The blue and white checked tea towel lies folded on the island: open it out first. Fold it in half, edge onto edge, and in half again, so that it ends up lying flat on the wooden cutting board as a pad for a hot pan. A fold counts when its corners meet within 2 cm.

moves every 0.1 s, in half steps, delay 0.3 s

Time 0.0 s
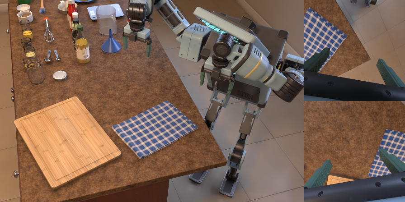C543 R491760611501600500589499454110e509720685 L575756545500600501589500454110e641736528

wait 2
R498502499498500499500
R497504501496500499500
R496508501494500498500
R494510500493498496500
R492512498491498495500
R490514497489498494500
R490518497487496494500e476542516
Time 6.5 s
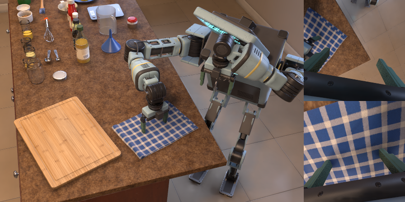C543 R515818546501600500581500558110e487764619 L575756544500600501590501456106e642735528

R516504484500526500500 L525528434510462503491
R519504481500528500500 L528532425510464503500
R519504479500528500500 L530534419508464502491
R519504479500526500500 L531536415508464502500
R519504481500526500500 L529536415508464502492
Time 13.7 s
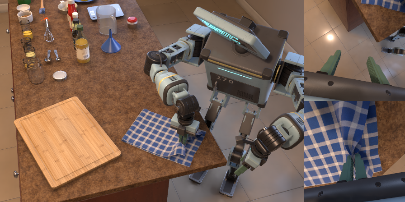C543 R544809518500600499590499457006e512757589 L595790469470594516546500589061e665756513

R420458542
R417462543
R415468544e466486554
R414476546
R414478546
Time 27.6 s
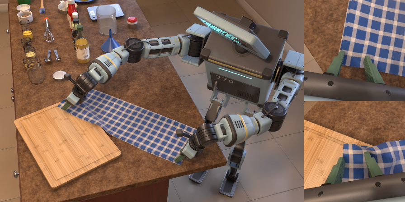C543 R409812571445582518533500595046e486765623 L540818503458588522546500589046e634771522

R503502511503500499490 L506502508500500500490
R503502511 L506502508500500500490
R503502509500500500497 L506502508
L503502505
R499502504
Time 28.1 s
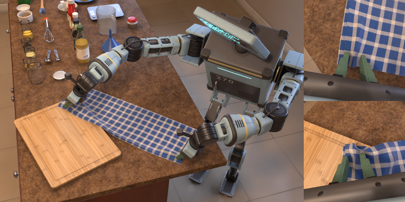C543 R410812573445582518532500595023e485765626 L541818504458588522546500589024e635771521

hold
hold
hold
R501502504500500500491 L503502505500500500490
R503502509500500500490 L503502509500500500490
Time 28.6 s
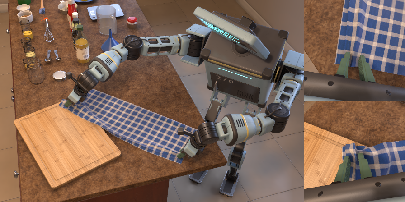C543 R410812574445582518532500595020e484765628 L541818505458588522546500589021e637771520

R502502513501500498493 L505502510500500500492
R502502513501500498495 L505502510500500500495
hold
hold
hold
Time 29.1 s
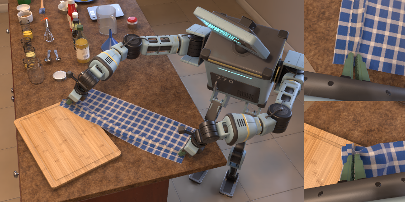C543 R411812576446582518532500595002e484764630 L542818507458588522546500589003e638771519

hold
R499502502 L501502503
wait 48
R499496502 L500496500
R501488503 L501488503
R503476505 L502476507
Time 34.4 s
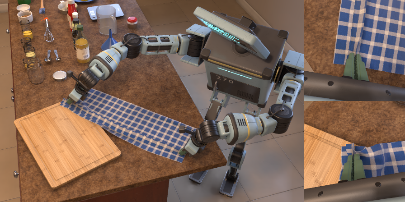C543 R411812577446582518532500595002e483764632 L543818508458588522546500589003e639771519

R505466510 L507466511
R507472513 L507470511
R505486506
L500496500
hold
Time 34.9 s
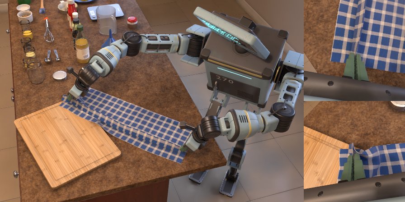C543 R412806579446582518532500595002e483762634 L544812509458588522546500589003e640768518

hold
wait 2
R501502498
hold
R501500498
hold
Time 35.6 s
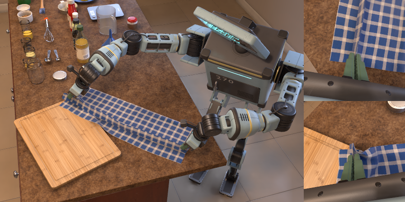C543 R412805579446582518532500595002e483762635 L544811510458588522546500589003e641767518

hold
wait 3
R509486518497500503500 L509486518497500495500
R520470538494500505500 L520468538496500492500e516464497
R529458560490500505500 L530454558493500489500e523450499
R538454571488500505500 L538452571492500485500e525448502
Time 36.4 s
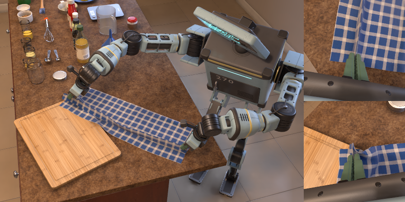C543 R413805579446582518532500595002e483762634 L544811510459588522546500589003e641767518

R541458576487500507500 L541454576493500483500e519444506
R542466578489502507500 L543462577491500482500
R544472579488500505500 L542470580491500482500
R545480583488500505500 L545480583492500481500
R544490585488500505500 L545486583491500482500
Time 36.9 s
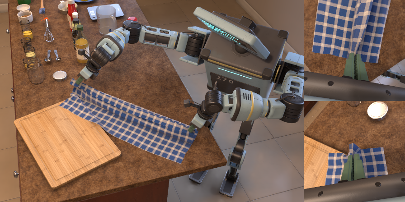C543 R422794596441580510531512594002e481762660 L553799528470594516546500589003e646755518

R544498585487500507500 L545494583492500485500
R544508585489502507500 L545504583e505470512
R544516585490502505500e551544592 L545510583
R545522583490500505500 L544518579
R543528583489500507500 L542524578
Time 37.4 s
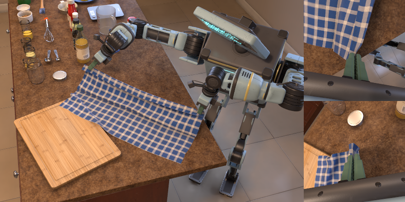C543 R434790619436577500530525592002e488774687 L565795551484598508546501589003e647743522

R540538578488500505500 L539534575503502497500
R536546570490500505500e583550568 L536540570508502496500
R533548561492500504500e582548558 L533544561515500492500
R530548551492500504500e578544544 L528542551523500488500
R523548541493500502500e571534535 L523542541520500490500
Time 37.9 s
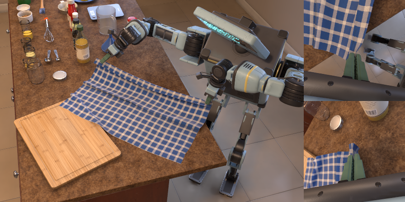C543 R445798642432573492529536589002e506786711 L576801572485599509547499588003e648739524

R517546533496500501500e560528528 L519542533513500493500
R513540525497500501500e548520520 L513536525
R509530518497500501500 L508528515
R504516508 L504516508
R501506503
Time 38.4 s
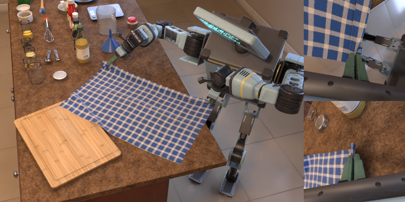C543 R452811654430570488528542586002e526797723 L583813585492597523546483587003e644746522

hold
hold
R503500505 L503500503
R505502512 L506502508
R506502514 L507504511
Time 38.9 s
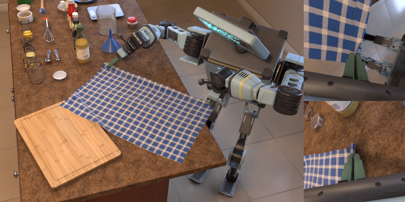C543 R453814655429570487527543586002e531799725 L584816586492597523546483587003e643748522

R507502513 L507502511
R504502508
hold
R500500500 L500502500
hold
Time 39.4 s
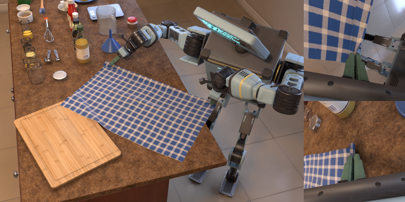C543 R454815658429570487527543586002e534799726 L585816588492597523546483587003e643748522

hold
hold
R493480487e480500491 L493480487497500501500e510484503
R485458474e453492483 L485460474496500505500
R478444457498500499500e431476474 L477446459493500510500
R471438445e420468468 L473442447489502513500
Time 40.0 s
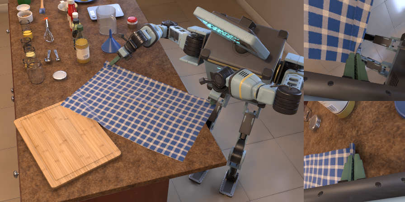C543 R454815658429570487527543586002e535799726 L585816588492597523546483587003e643748522

R466438437498500499500e411464455 L467444437489502515500
R463446432496500499500e417464451 L463450432489502515500
R462454427e423462446 L460458428486502517500
R459460424498500499500e428460443 L458464426486502519500
R458466422496500499500e434460437 L458470422486502519500
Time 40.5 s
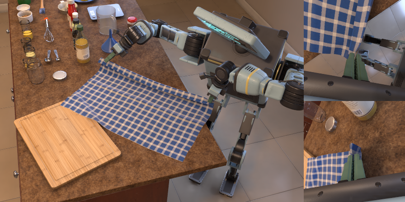C543 R448800646430570486527544585002e516793718 L579803576483597516548494588003e650741522

R458470420e441462435 L458476422486502519500
R456482419497498501500 L456486419485500520500
R455494417497498501500 L456496419485500520495
R455498417496500499500 L455500417483502520500
R455504417496500499500 L455508417483502520500
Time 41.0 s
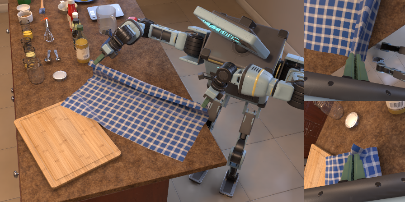C543 R437789625431570484528546584002e497782701 L567793555467594504549514586003e655740520

R456512419 L455516418485502520500e503524490
R458520420496498501500 L456524421486502519500
R458530422 L457534423486502519500
R460540427496500499500 L460542427488502519500
R466546437 L466548437489500515500
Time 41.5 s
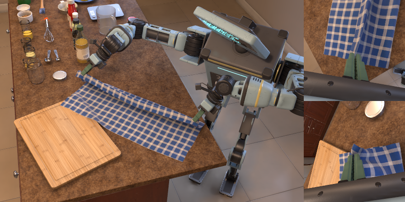C543 R425790602432571482528548583002e486772683 L555795533450586491546535582002e657746517

R472548449 L472550449493500510500
R481540467 L479542466496500505500
R488530479e499500483 L488532479
R494516492e502498494 L495516490
Re503496499
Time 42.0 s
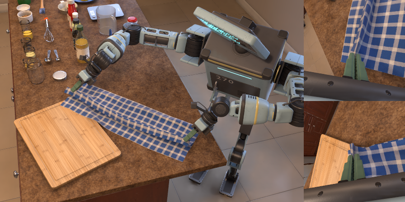C543 R415801583433571481528549582002e481769665 L546807514439577483541549577002e656757514

hold
R500498500
hold
hold
hold
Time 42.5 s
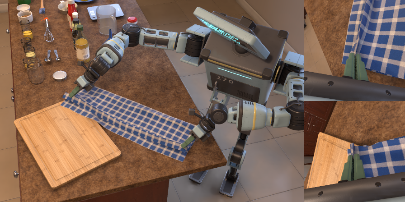C543 R414805580432571480528550582002e481769663 L544811511438577483541550577002e655761514

R500498500500500500506 L500500500500500500510
R500498500500500500515 L500498500500500500516
R500496500 L500496500
R499496502503500499513 L502496501503500499512
R496500511521500494500 L507500504518500489500
R493502521540500486513 L512502510538500480513
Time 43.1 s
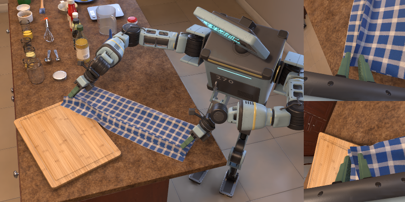C543 R414805580432571480528550582017e481769663 L544810511438577483541550577018e655760514

R492502525548500482500 L513504512545500477500
R492502525548500482507 L513502512545500477507
R493502523543500484500 L510500514540500479500
R495502517533500489500 L508500509530500484500
R497500510516500495500 L505502506516500490500
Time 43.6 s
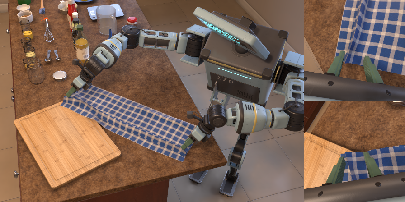C543 R412805585440580502532521593050e481766654 L547811513450586505545521587050e652762515

hold
L500498500500500500500
L500500500
R501500498
R501500496500500500497 L499500497500500500508
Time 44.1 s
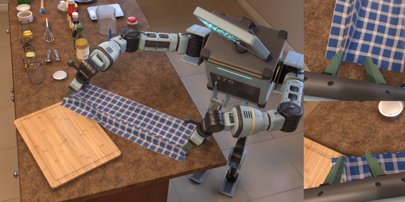C543 R411805588446582518532500595051e481764644 L548811515459588522546500589050e647765516

R503498478 L492498493
R506496460500500500497 L484498491
R505500466 L485504489
R503508484500500500491 L491508495500500500491
R502514501 L499512504
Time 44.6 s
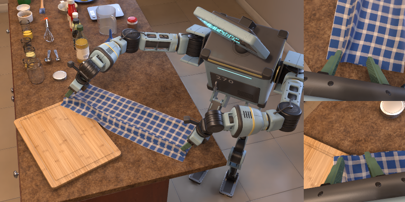C543 R411805585445582518532500595044e481764642 L547810514458588522546500589058e646766516

R504518508500500500494 L502516507500500500489e507502498
R503520509e497500516 L505520506e508502496
R502518507499500502496 L505518506500500500497
R500514506 L503516505
R503516505 L503516505
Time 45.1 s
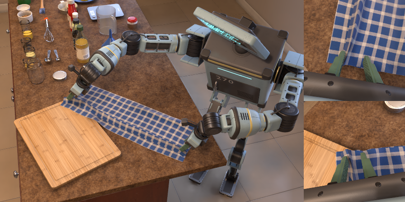C543 R413808582446582518532500595030e482765639 L545814514458588522547500589042e644767517

R501512503 L501512503
R500510500501500498504 L500508500500500500504
R499506497 L499506497
R497504495500500500510 L497506495500500500510
R497504491 L496504492
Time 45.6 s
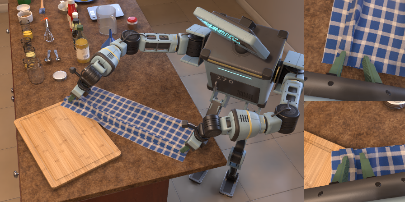C543 R413812584445581518532501595026e481766641 L546817515458588522546500589039e645768516

R497504491500500500511 L495504490501500498513
R495504488 L493504487
R495504490500500500509 L492504487500500500510
R495504488 L492504487
R495502490 L495502490
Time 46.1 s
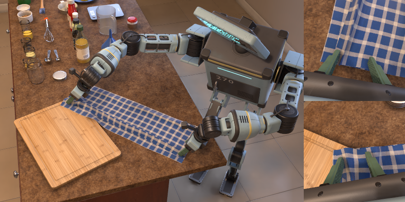C543 R412812582445582518532501595050e482766639 L545818513459588522547500589066e644769517

R496494492 L496494492
R497484495 L497484497
R499466497 L498466499
R502458501 L502458501
R502470501 L502470501
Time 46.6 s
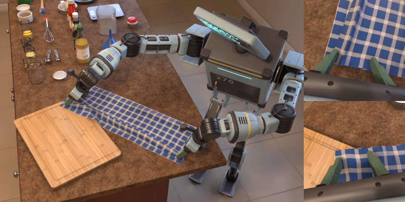C543 R412811580445582518532500595059e482766636 L544817511458588522547500589076e642769518

L500490500
hold
hold
R522492490497502495505 L490498505501500503500
R549484478495504490512 L479496508503500505497
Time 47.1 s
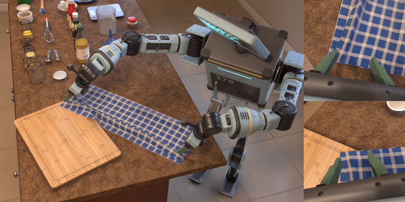C543 R412804579445582518532501595059e483763635 L544810511458588522546500589076e642766518

R572480466494506486500e506480495 L467494512505500510500
R588480461493506483507 L459494516507500513500
R596486455492508481500 L456496520507500513500
R596494455492508481500 L456496520507500513500
R596506455492508481500 L455498522
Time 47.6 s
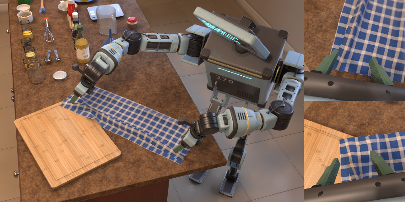C543 R424801574452586517535502593077e483761635 L538809513454585524547500588073e639766519

R596516455492508481497 L457500524499500502496
R593528458492508479500e504502480 L459502525497500501500
R587536458492508481500 L461502523499500502496
R572536464492506485500 L467504519
R554532475495504488500 L474502515
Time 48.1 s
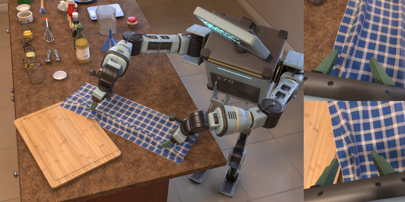C543 R450802562470594512543502590075e484760631 L526808519448581527547501588069e630769524

R529520488498502493500 L487502508
R510506495 L497500503
hold
hold
hold
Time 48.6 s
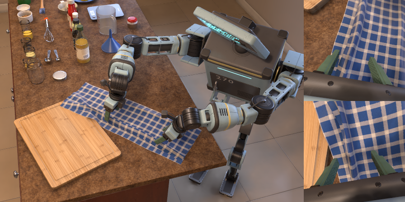C543 R465810556481598509547501588075e485763628 L520809523448581527547501588068e622769530

hold
R497500501
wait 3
R501506503500500500488 L501506503498500499495
R503512505500500500478 L501512504500500500489
R504518508 L503518505
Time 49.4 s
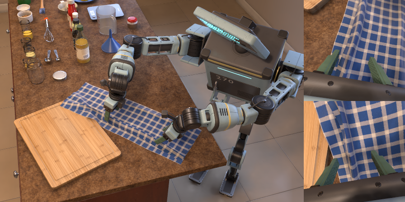C543 R465810556481598509547501589075e485763628 L520809523448581527547501588068e623769529

R504520508500500500487 L503520503500500500495
R504520508 L503522503
R504518508500500500496 L503520505
R503516505 L503516505
R501514503 L501514504
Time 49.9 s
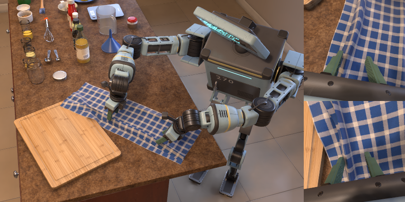C543 R466813557481598509547501589047e484765629 L520813524448581527547501588052e624771528

R501512503 L500512500
R500510500500500500505 L500510500
R499506497 L500506500
R497502495500500500514 L499502497500500500507
R495502494 L497502495
